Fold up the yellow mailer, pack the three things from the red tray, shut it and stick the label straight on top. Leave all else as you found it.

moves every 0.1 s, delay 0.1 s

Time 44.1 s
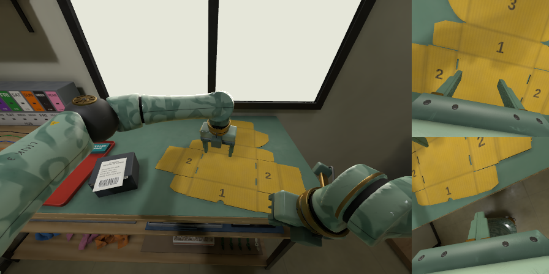C538 R540598291483593532595524480000e619535258 L511605357504598519597501476080e443543316 E514538

L504524506501500499500
L501519503
R499501499 L501514499
R495508499501500500500 L506507490
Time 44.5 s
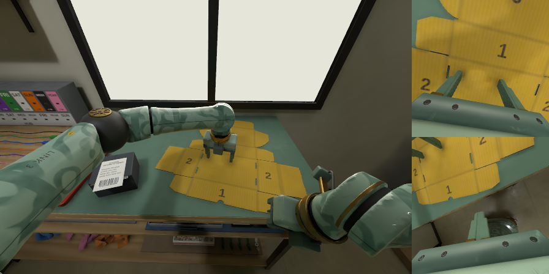C538 R539599291482593533595525480000e619536258 L513614359504598520597500477080e447550315 E514538

R491516499502500500500 L511504481
R490519499503500500500 L514505476
R491519498503500499500 L515505475
R490519498503500499500 L515505474
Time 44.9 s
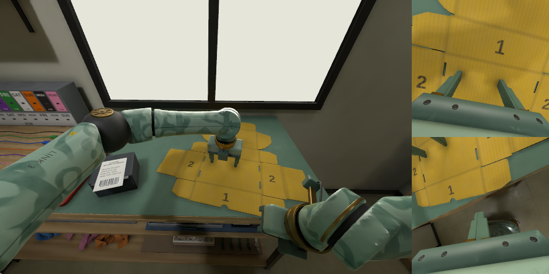C538 R536605290483592536595525481000e616540261 L517614352505598521597500477080e448549316 E514538

R491518499503500500500 L513505476
R495511500502500500500 L509507484
L504509492
hold
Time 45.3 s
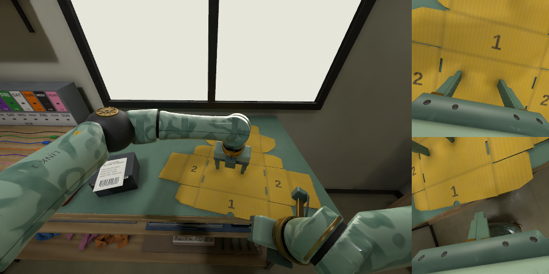C538 R533612290484591539595525482000e612547266 L522615346505598521597500477080e451549316 E514538

hold
hold
hold
R501500501
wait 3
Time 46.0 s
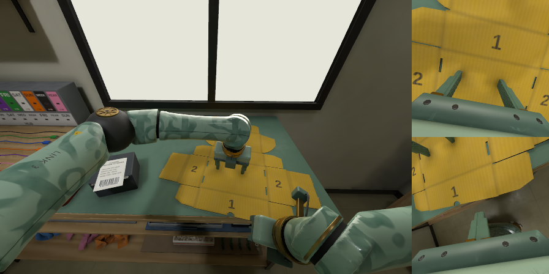C538 R533612290483591539595525482000e612547265 L522615346505598521597500477080e451549315 E514538

R500513509505499499500
R499524518508499498500
R500519517506499498500
R502505513
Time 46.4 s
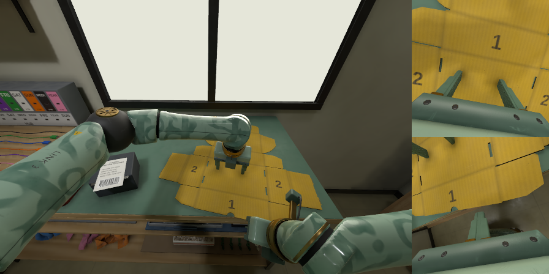C538 R533618295485588545596525484000e611552266 L522615345505598521597500477080e451549316 E514538

R502493508e501491500
R502484506e502485500
R502478509501500500500e502482500
R503475514e504481499
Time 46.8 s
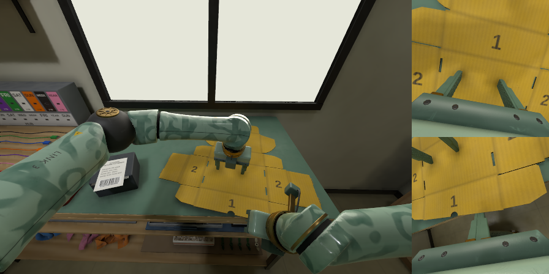C538 R533615298485588545596524485000e611550266 L522615346505598521597500477080e451549316 E514538

R507474520500500500500e506480496
R510477524499500501500e506481494
R510482527497500501500
R509486531495500501500
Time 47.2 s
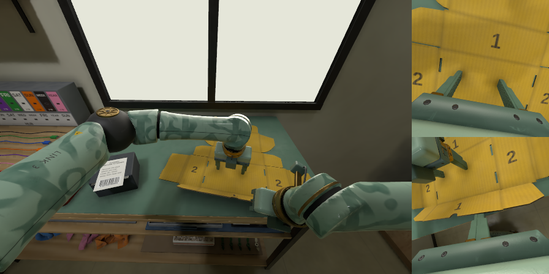C538 R536604305484589544596525485000e613542265 L522615346505598521597500477080e451549316 E514538

R507492534494499501500
R506498535493499501500
R505506534493499501500
R504512530494500502500
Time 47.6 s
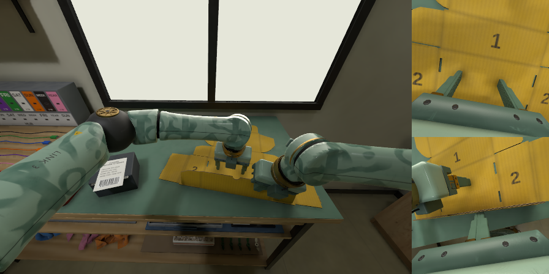C538 R538602319482592534595525484000e612539266 L522615345505598521597500477080e451549316 E514538

R503515520496500501500
R502514511
R501509504500500500500
hold
